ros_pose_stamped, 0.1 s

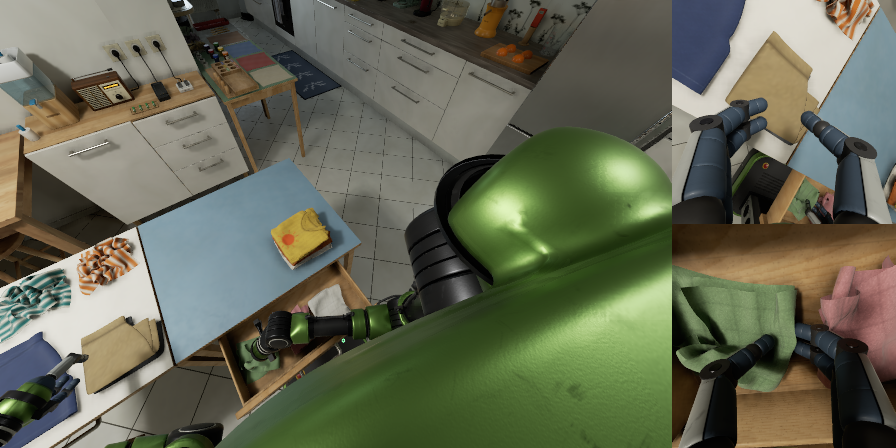R 257 106 730, 8 -2 -100, 1 -100 2, 20, tips 0 -19 145, 12 18 146, -12 18 147. L 441 491 967, 53 -3 -85, 48 -82 32, 37, tips 0 28 145, 12 -26 147, -12 -26 146. Base. Camera 88 -38 1620, 43 -31 -85, -58 -82 0
right_pose: {position: {x: 0.2567, y: 0.1057, z: 0.7301}, orientation: {x: 0.999, y: 0.005, z: 0.042, w: 0.008}}
right_gripper: {position: 0.0202}
right_thumb: {thumb_x: 0.0000, thumb_y: -0.0193, thumb_z: 0.1453}
right_index: {index_x: 0.0115, index_y: 0.0178, index_z: 0.1464}
right_middle: {middle_x: -0.0115, middle_y: 0.0180, middle_z: 0.1467}
left_pose: {position: {x: 0.4412, y: 0.4910, z: 0.9668}, orientation: {x: 0.918, y: 0.286, z: 0.259, w: 0.095}}
left_gripper: {position: 0.0367}
left_thumb: {thumb_x: 0.0000, thumb_y: 0.0276, thumb_z: 0.1454}
left_index: {index_x: 0.0115, index_y: -0.0263, index_z: 0.1466}
left_middle: {middle_x: -0.0115, middle_y: -0.0261, middle_z: 0.1464}
base: {forward: 0.0000, left: 0.0000, turn_left: 0.000}

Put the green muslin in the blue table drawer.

right_pose: {position: {x: 0.2568, y: 0.1005, z: 0.7347}, orientation: {x: 0.996, y: 0.000, z: 0.041, w: 0.084}}
right_gripper: {position: 0.0288}
right_thumb: {thumb_x: 0.0000, thumb_y: -0.0235, thumb_z: 0.1455}
right_index: {index_x: 0.0115, index_y: 0.0224, index_z: 0.1469}
right_middle: {middle_x: -0.0115, middle_y: 0.0226, middle_z: 0.1472}
left_pose: {position: {x: 0.4411, y: 0.4909, z: 0.9669}, orientation: {x: 0.918, y: 0.286, z: 0.259, w: 0.095}}
left_gripper: {position: 0.0365}
left_thumb: {thumb_x: 0.0000, thumb_y: 0.0269, thumb_z: 0.1454}
left_index: {index_x: 0.0115, index_y: -0.0257, index_z: 0.1467}
left_middle: {middle_x: -0.0115, middle_y: -0.0257, middle_z: 0.1467}
base: {forward: 0.0000, left: 0.0001, turn_left: 0.000}
